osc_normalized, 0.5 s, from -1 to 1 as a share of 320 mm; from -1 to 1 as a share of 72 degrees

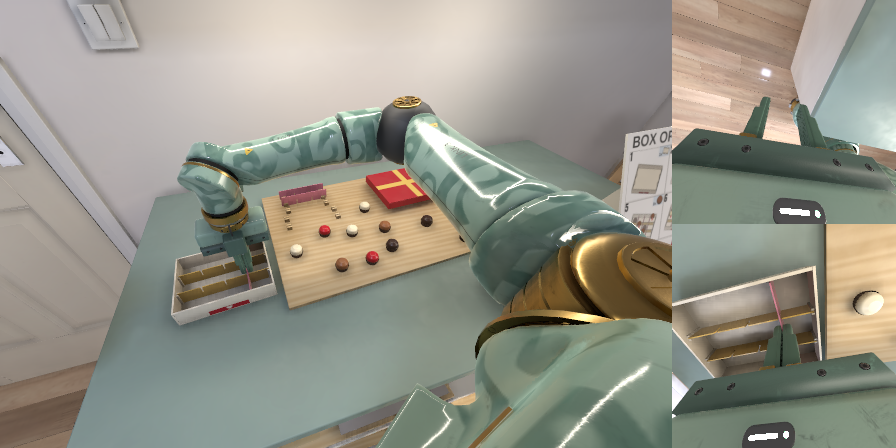R 546 -177 833, 0 0 -100, -42 -91 0, 0. L 551 201 899, 0 -1 -100, -45 -89 1, 38. Base. Head -46 42. Camera 188 -61 1239, 51 -54 -67, -72 -69 0

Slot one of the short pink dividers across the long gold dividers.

[0.002, 0.000, -0.001, 0.003, 0.003, -0.001, 1.00, 0.000, 0.000, 0.000, 0.000, 0.000, 0.000, 0.31, 0.000, 0.000, 0.000, 0.000, 0.000]
